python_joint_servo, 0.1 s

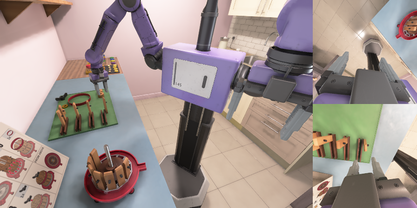R joints 162 7 -50 129 28 -41 49, 282 -494 1042, 0 1 -100, -98 21 0, 40. L joints 152 61 60 113 -8 -130 96, 389 260 1267, 0 0 -100, 0 -100 0, 94. Torso joints 829. Base. Camera 710 216 1468, -68 -48 -56, -59 81 2
right.servo_j([2.819, 0.129, -0.874, 2.244, 0.482, -0.716, 0.851])
right.gripper.move(0.040)
left.servo_j([2.656, 1.063, 1.049, 1.981, -0.131, -2.263, 1.674])
left.gripper.move(0.094)
torso.move(0.829)
base.move(0.000, 0.000, 0.000)

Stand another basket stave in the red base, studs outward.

right.servo_j([2.763, 0.190, -0.927, 2.212, 0.526, -0.669, 0.866])
left.servo_j([2.655, 1.065, 1.048, 1.981, -0.133, -2.263, 1.672])
